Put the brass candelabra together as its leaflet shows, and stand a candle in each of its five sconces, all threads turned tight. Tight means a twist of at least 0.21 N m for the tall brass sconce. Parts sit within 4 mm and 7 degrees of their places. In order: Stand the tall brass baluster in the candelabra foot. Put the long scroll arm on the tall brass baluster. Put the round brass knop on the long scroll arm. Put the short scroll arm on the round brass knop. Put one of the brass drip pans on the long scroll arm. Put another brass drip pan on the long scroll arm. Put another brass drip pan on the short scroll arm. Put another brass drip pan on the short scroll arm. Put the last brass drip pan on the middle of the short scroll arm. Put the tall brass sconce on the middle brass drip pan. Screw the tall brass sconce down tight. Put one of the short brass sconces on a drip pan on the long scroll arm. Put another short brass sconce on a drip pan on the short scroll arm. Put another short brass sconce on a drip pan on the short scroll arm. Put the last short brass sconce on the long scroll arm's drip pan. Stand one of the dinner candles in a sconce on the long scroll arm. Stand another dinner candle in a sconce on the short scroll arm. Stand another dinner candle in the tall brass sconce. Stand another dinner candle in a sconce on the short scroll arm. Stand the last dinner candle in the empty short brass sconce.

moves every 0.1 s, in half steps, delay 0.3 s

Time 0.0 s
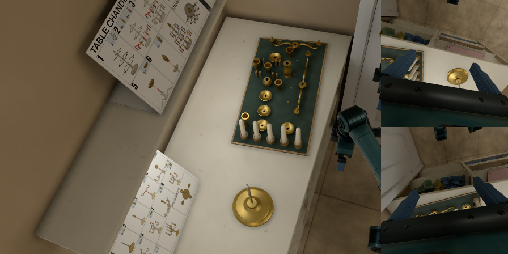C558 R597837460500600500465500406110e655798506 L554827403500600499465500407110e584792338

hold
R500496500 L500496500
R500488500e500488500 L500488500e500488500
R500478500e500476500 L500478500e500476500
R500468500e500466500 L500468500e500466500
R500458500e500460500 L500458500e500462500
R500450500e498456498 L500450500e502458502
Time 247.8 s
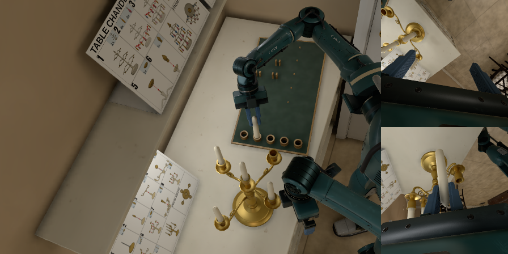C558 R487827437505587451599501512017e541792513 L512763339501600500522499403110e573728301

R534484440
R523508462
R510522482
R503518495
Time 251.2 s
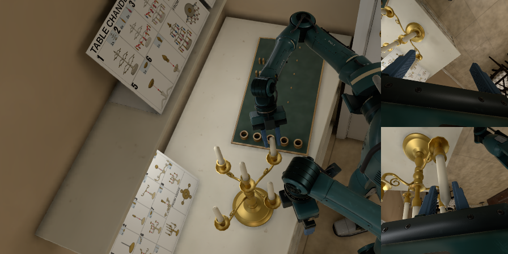C558 R499828417506587451599500512030e533791508 L512763339501600500522500403110e573728301

R522440540
R540428552
R548430552
R547442545
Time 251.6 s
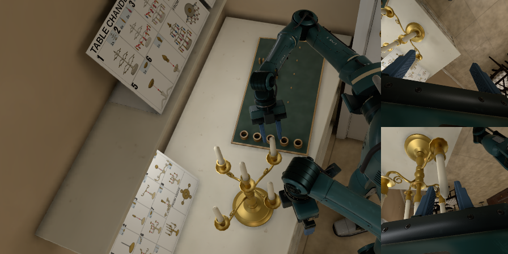C558 R500821420506587450599500512044e535790510 L512763339501600500522500403110e573728301

R538460533
R526478520
R515492507
R506498501
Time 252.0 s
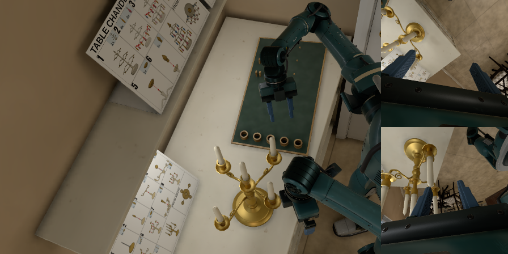C558 R509808431505587450599501511050e545789515 L512763339501600500522500403110e573728301

hold
hold
hold
hold
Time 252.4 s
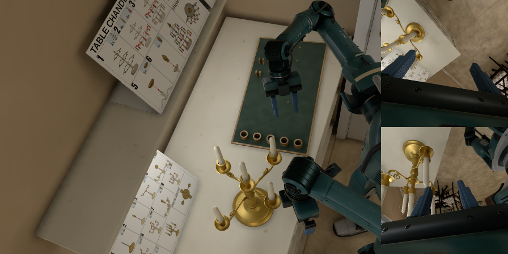C558 R512806433506587451599500512050e549789516 L512763339501600500522500403110e573728301

hold
hold
hold
hold
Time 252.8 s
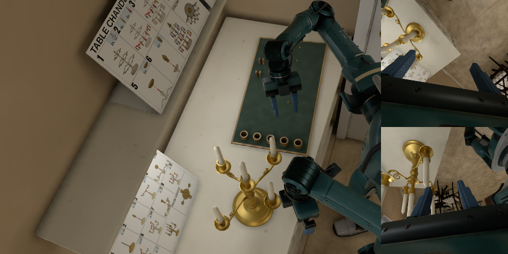C558 R512806433506587451599500512050e549789516 L512763339501600500522500403110e573728301

hold
hold
hold
hold
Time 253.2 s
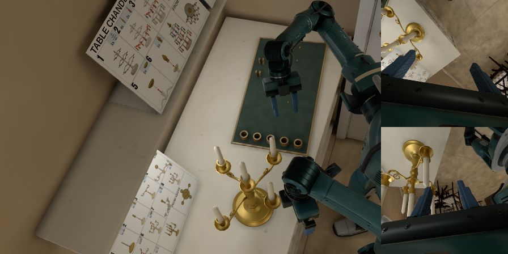C558 R512806433506587451599500512050e548789516 L512763339501600500522500403110e573728301

done
